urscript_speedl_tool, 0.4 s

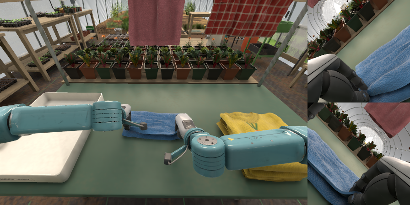R 97 411 319, 0 92 40, -7 -40 91, 0, tips 15 37 125, 21 50 125, 4 48 124. L -105 411 346, 0 99 10, 7 10 -99, 0, tips 15 -37 125, 21 -51 126, 3 -49 126. Base. Head 0 40. Camera 450, 0 64 77, 100 0 0

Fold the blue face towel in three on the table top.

speedl(in_tool([0.000, -0.012, -0.001, 0.06, -0.01, -0.01]), a=5) # right
rq_move(255) # right
set_thumb([0.000, 0.000, 0.000]) # right
set_index([0.000, 0.000, 0.000]) # right
set_middle([0.000, 0.000, 0.000]) # right
speedl(in_tool([-0.004, 0.015, 0.003, 0.07, 0.02, 0.00]), a=5) # left
rq_move(255) # left
set_thumb([0.000, 0.000, 0.000]) # left
set_index([0.000, 0.000, 0.000]) # left
set_middle([0.000, 0.000, 0.000]) # left
set_base([0.000, 0.000, 0.000])
set_head([0.00, 0.00])
